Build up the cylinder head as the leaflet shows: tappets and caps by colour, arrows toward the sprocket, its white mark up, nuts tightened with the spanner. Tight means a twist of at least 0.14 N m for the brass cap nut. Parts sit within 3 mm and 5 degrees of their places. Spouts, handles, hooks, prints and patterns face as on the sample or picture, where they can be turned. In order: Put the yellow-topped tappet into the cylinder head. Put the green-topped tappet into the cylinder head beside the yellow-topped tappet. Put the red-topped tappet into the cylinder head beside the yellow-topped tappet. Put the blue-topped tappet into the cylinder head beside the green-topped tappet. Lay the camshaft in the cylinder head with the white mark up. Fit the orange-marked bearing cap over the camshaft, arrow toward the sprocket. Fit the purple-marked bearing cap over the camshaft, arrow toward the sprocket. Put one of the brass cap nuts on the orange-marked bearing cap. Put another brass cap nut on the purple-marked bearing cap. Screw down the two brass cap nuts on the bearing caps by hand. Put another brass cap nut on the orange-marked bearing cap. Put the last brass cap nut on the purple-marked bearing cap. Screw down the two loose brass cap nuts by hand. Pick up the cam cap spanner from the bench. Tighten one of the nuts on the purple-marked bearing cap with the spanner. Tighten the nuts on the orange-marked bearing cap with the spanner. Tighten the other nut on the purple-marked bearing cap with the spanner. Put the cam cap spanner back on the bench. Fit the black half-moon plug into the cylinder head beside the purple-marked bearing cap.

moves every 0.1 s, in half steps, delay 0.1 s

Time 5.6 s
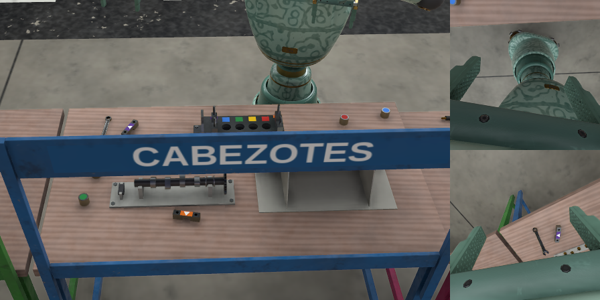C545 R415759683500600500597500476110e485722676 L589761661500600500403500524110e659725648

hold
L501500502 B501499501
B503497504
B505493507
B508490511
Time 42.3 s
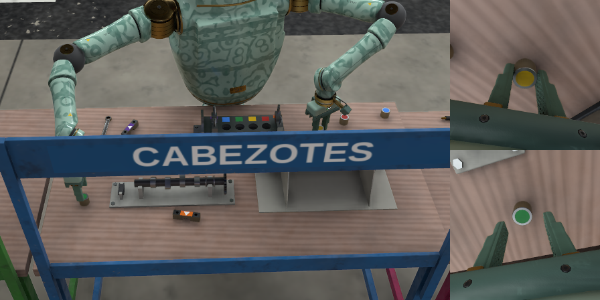C545 R397825534500600500503500400048e387756604 L583836614500600500415500447029e635748654

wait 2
L500480500
L497458499
L483428497500494500500
L466404496500488500500
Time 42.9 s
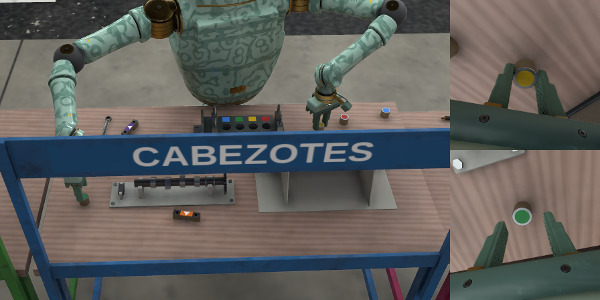C545 R397825534500600500503500400048e387756604 L583832614500600500415500447029e635745654

L443388490500482500500
L422384484500474500500
L404392482500468500500
L390406479501462502500
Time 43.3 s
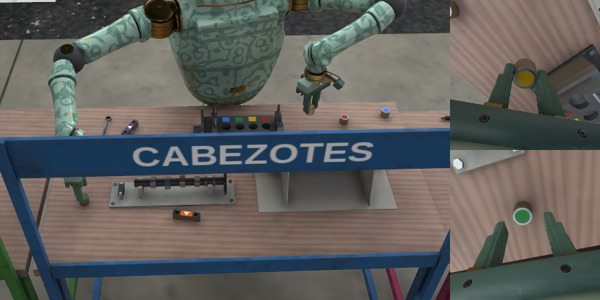C545 R397825534500600500503500400048e387756604 L569807611501600500425500434029e631735650

L378428475501458502500
L367452473500454500500
L368498475500454500500
L378542475501458502500
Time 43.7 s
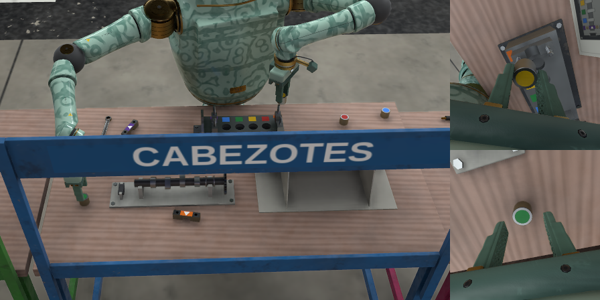C545 R397825534500600500503500400048e387756604 L544794606501600500449501414029e614727632

L407576480499468503500
L435592485498478501500
L464580493498486501500
L483554497
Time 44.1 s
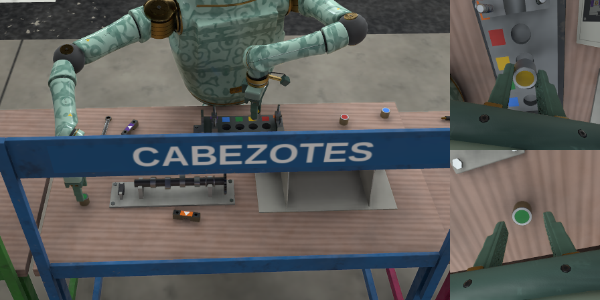C545 R397825534500600500503500400048e387756604 L526810602501600501468501405029e596737618

L494528499498498501500
hold
hold
hold
hold
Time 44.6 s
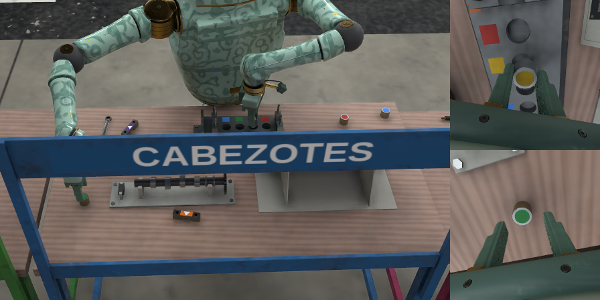C545 R397825534500600500503500400048e387756604 L524815602500600500470500405029e594742616

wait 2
L502500503
L503504505500502500500
L504506507
L504508507500502500500
L501508504
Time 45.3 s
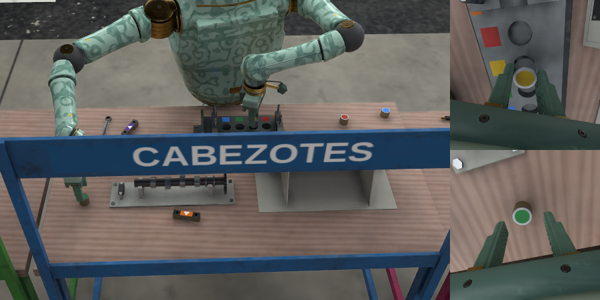C545 R397825534500600500503500400048e387756604 L525816602500600500469500405029e594742617

L499508503
L500508500
L501508502
L501508502
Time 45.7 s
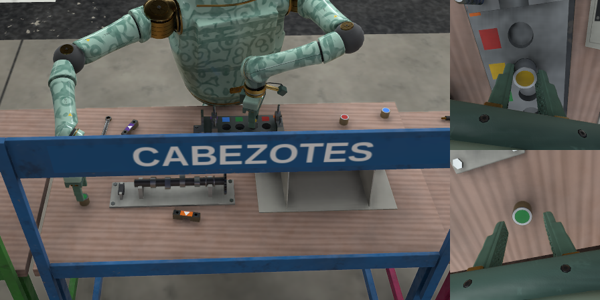C545 R397825534500600500503500400048e387756604 L525818603500600500468500405029e595743617

L501508502
L500508500
L500508500
L501510502500500500512
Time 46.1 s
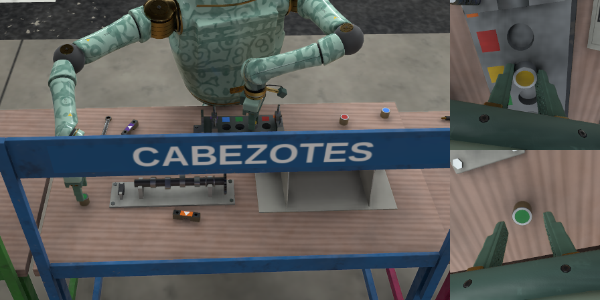C545 R397825534500600500503500400048e387756604 L525820603500600500469500405029e594745616

hold
hold
L498500501
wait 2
R498508504 L500482500
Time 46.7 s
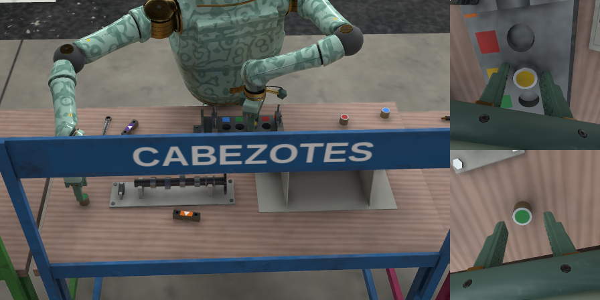C545 R397825534500600500503500400048e387756604 L525821603500600500469500405040e594745616

R497520507 L501460502
R496530508 L511430505
R497534507500498500500 L526408509500500500507
R501532504 L561410519
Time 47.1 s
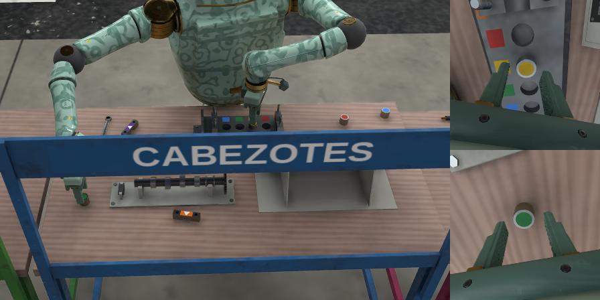C545 R397830535500600500503500400048e387756604 L527810603500600500469500405041e596740617

R501524502 L598426531501498502500
R501512502 L623460541501496502500
R501502502498500501477 L634492546500496500500
L636518546502496499500
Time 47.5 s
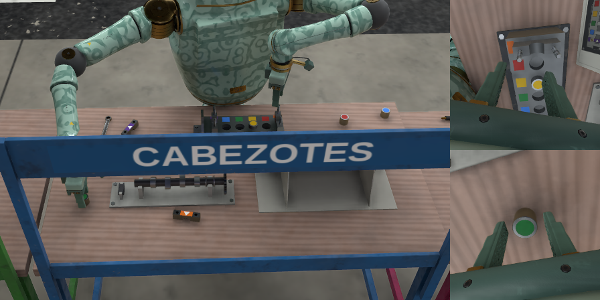C545 R397835535500600501504501400048e388758603 L547798610499600500470499405048e613730630

L634534543502496499500
L630546541502496499500
L629556542
L626564541501496497500
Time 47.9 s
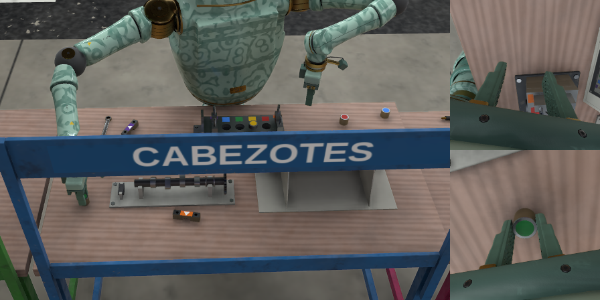C545 R397835535499600500504500400029e388758604 L572804617499600500473500404048e634734655

L622570539
L607570535501496497500
L590566531
L565554522
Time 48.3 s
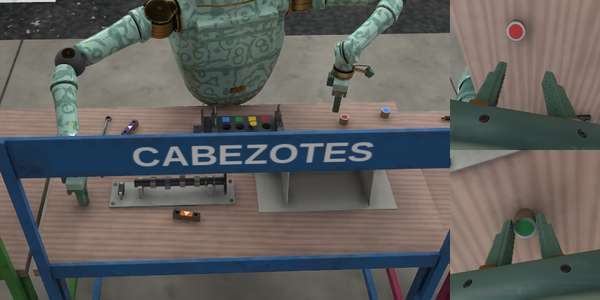C545 R397835535499600500504500400029e388758604 L599819625500600500475500403048e642743679

L540538514
L519522507
L507508503500498500500
hold
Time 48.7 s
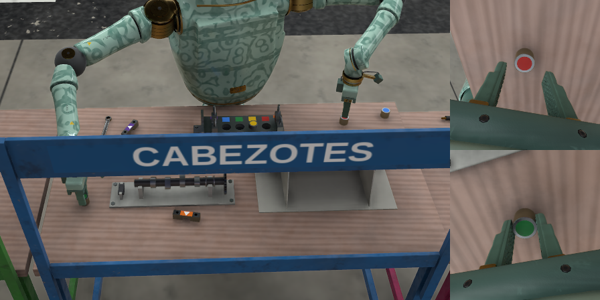C545 R397835535499600500504500400029e388758604 L606826628500600500475500403048e643747686

hold
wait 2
R500482500
R505462504
R523438513
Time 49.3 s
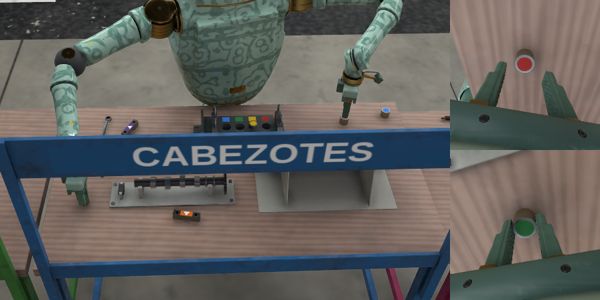C545 R397834535499600500504500400029e388758604 L606826628500600500476500403048e643747686

R545424525
R572416539502500499500
R591418550
R603426557
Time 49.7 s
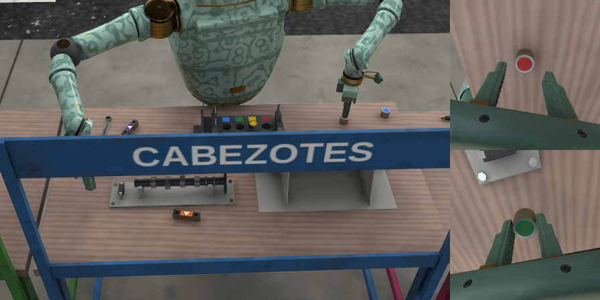C545 R406819540499600500504500400029e384753608 L606826628500600500476500403048e643747686

R609432560
R614440563
R616448562
R617452564502498499500
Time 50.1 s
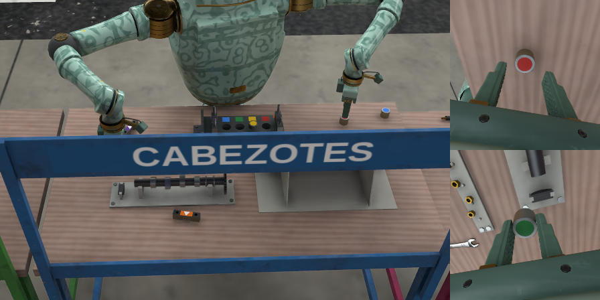C545 R425806551499600499503499400029e383751609 L607826628500600500476500403048e643747686

R618456566
R621460566
R622466568
R625472568e570496425
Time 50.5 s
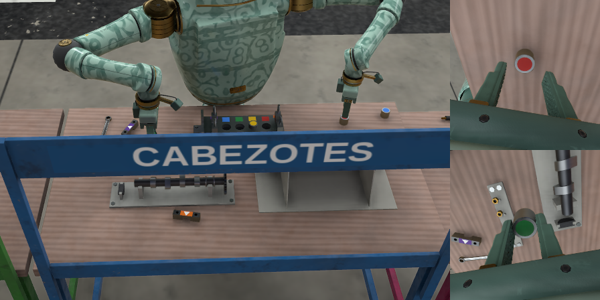C545 R452796566500600500504500400029e389751601 L606826628500600500476500403048e643747686

R624476567e587498421
R622482568501498502500
R623492570
R625504568
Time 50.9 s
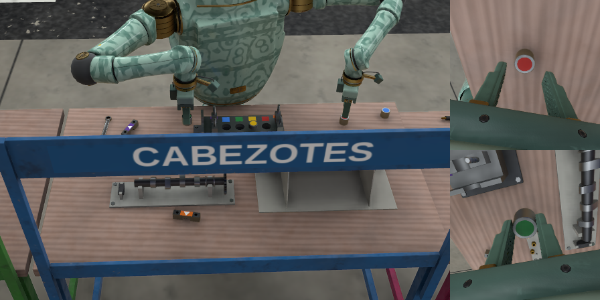C545 R477791580499600500504500400029e407751584 L606826628500600500476500403048e643747686

R623516570
R616536567
R608556561
R584576547e596564496
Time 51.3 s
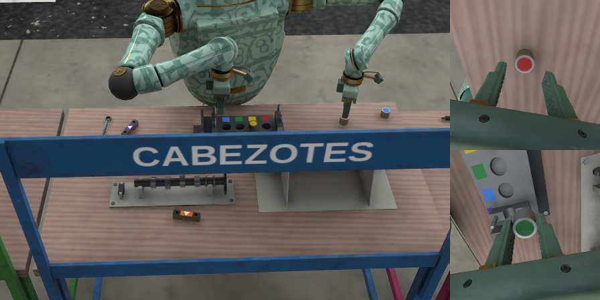C545 R499793592499600500505500400029e435755573 L607826628500600500476500403048e643747686

R554582531e556566508
R527570518 L498498501
R511550509
R503526505
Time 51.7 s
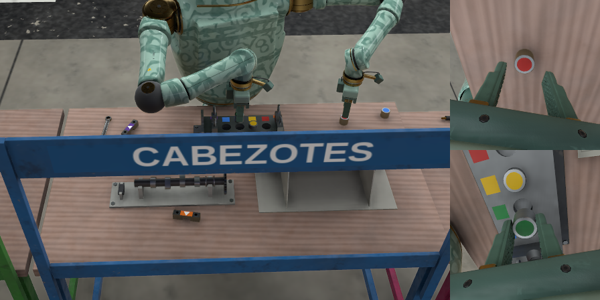C545 R515810601499600500505500400029e450767574 L607826628500600500476500403048e643747686

R501508502
hold
hold
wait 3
R501502502
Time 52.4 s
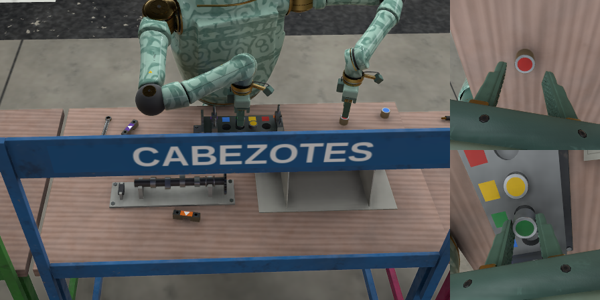C545 R515814601500600500505500400029e449769574 L607826628500600500476500403048e643747686

R499506503500498500500
R499508503499498498500
R498508501
R500508500
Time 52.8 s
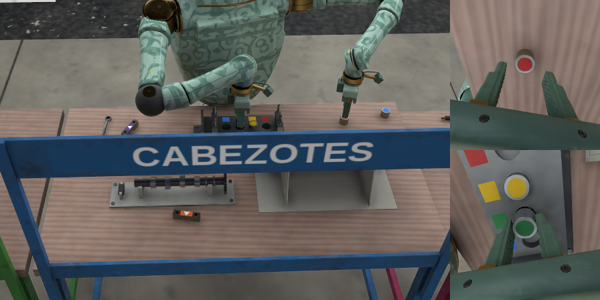C545 R516815602500600500506500400029e449770574 L607826628500600500476500403048e643747686

R500508500
R498508501
R498510501
R500510500
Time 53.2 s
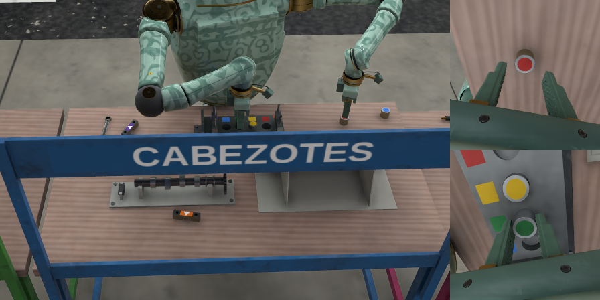C545 R515817602500600500506500400029e449771575 L607826628500600500476500403048e643747686

R500508500
R500506500
R498508501
R499508503500500500512
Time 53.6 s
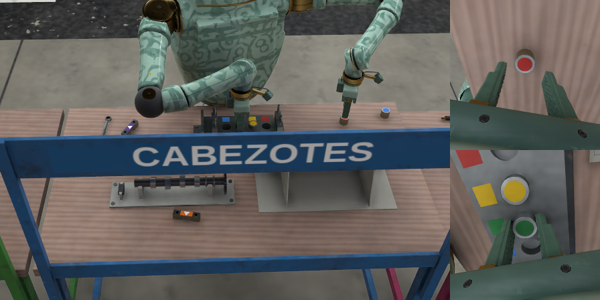C545 R516819601500600500506500400029e449772575 L607826628500600500476500403048e643747686

hold
R500500500
hold
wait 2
R500484500 L500510500
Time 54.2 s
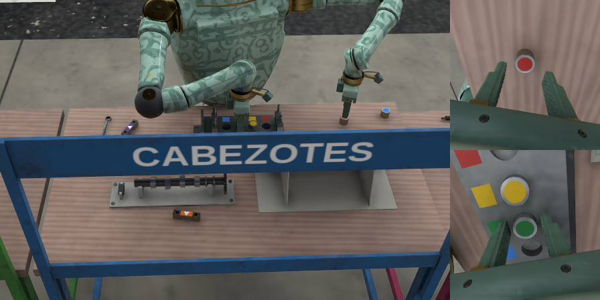C545 R515820601500600500506500400041e449772575 L607826628500600500476500403048e643747686

R499464498 L501520502500498500500
R494438492 L502530503
R484420477500500500507 L501534502
R465418447e456446491 L501532502
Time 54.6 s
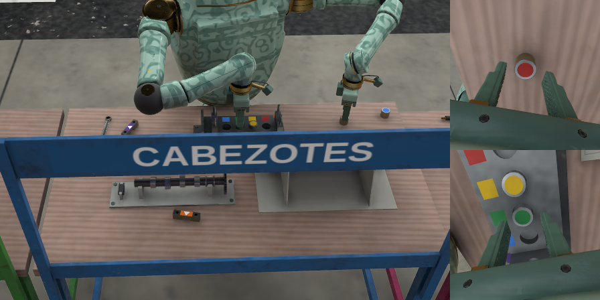C545 R515811600500600500506500400041e449768574 L607831628500600500477500403048e643748686

R445432421 L500526500e501500490
R433458403 L500514500
R426480393 L500502500499498498477
R424504390
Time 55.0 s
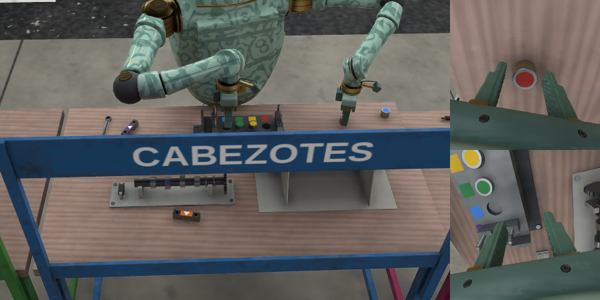C545 R503798583500600500506500400048e435757573 L607836628500600500477500403046e643749683

R425520391 L498500501500500500500
R427536395
R432546398
R440552410
